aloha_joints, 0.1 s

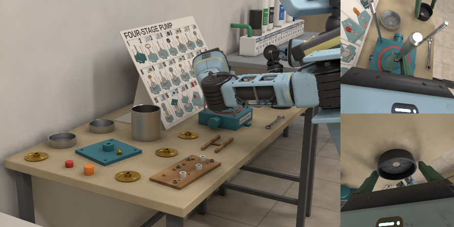R joints 88 70 -65 78 -79 102 -128, 434 -489 24, -32 30 -90, -69 -72 1, 110. L joints 106 0 -76 68 -88 60 -28, 548 -180 116, 0 -66 -75, -100 -1 0, 18. Torso joints 392. Base. Camera -226 1583 638, 48 -82 -30, -87 -50 0
[1.843, 0.005, -1.328, 1.192, -1.543, 1.051, -0.487, 0.16, 1.542, 1.222, -1.142, 1.362, -1.375, 1.773, -2.243, 1.00, 0.392, 0.000, 0.000, 0.000]

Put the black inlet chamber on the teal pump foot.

[1.781, 0.002, -1.355, 1.171, -1.569, 1.003, -0.526, 0.00, 1.542, 1.223, -1.142, 1.363, -1.375, 1.773, -2.242, 1.00, 0.392, 0.000, 0.000, 0.000]
